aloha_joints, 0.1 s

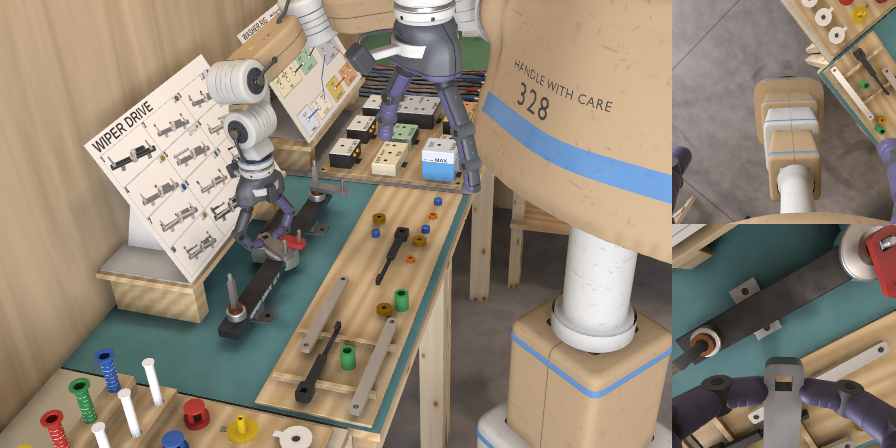R joints 64 65 -81 93 -76 -11 -71, 333 -453 148, 0 1 -100, -99 -12 0, 18, tips 0 -18 130, 0 17 130. L joints 152 -12 -125 78 -50 69 -84, 347 21 526, 0 0 -100, 0 -100 0, 126, tips 0 75 146, 0 -74 147. Torso joints 720. Base. Camera 802 607 915, -42 -73 -54, -84 54 -7
[2.658, -0.210, -2.183, 1.365, -0.869, 1.201, -1.460, 1.00, 0.000, 0.075, 0.146, 0.000, -0.074, 0.147, 1.119, 1.134, -1.407, 1.629, -1.329, -0.194, -1.241, 0.14, 0.000, -0.018, 0.130, 0.000, 0.017, 0.130, 0.720, 0.000, 0.000, 0.000]

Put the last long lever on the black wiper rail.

[2.658, -0.209, -2.181, 1.366, -0.870, 1.200, -1.460, 1.00, 0.000, 0.075, 0.146, 0.000, -0.074, 0.147, 1.307, 1.000, -1.590, 1.470, -1.311, -0.116, -1.521, 0.02, 0.000, 0.001, 0.118, 0.000, -0.012, 0.110, 0.720, 0.000, 0.000, 0.000]
